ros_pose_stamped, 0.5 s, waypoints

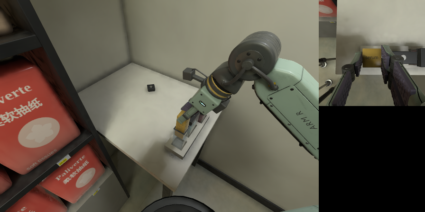R 549 43 194, 13 40 -91, 95 -30 1, 32. Base. Head 18 45. Camera 234 26 532, 68 22 -70, 31 -95 0
pose: {position: {x: 0.5488, y: 0.0427, z: 0.1939}, orientation: {x: -0.787, y: -0.577, z: -0.177, w: 0.126}}
gripper: {position: 0.0322}
base: {forward: 0.0000, left: 0.0000, turn_left: 0.000}
head: {pan: 0.318, tilt: 0.777}

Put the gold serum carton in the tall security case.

pose: {position: {x: 0.5493, y: 0.0419, z: 0.1517}, orientation: {x: -0.787, y: -0.577, z: -0.177, w: 0.126}}
gripper: {position: 0.0276}
head: {pan: 0.319, tilt: 0.776}
